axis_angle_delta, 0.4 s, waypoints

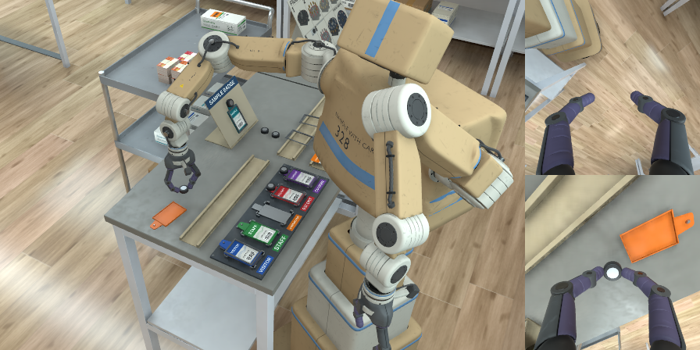R 388 -455 54, 0 0 -100, 99 -14 0, 24, tips 0 -20 146, 0 21 146. L 324 331 226, 0 0 -100, 22 98 0, 53, tips 0 35 146, 0 -35 147. Base. Camera 822 740 1204, -39 -64 -66, -85 52 0

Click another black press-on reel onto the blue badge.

right position: -0.6 15.2 1.6; rotation: 0.01 0.01 1.00 22.3; gripper: 1.0; thumb: 0.0 1.0 -0.3; index: 0.0 -1.5 -0.5
left position: 0.0 0.1 0.0; rotation: -0.96 0.26 0.05 0.1; gripper: 5.3; thumb: 0.0 0.0 0.0; index: 0.0 -0.1 0.0
base: 0.0 0.0 0.0
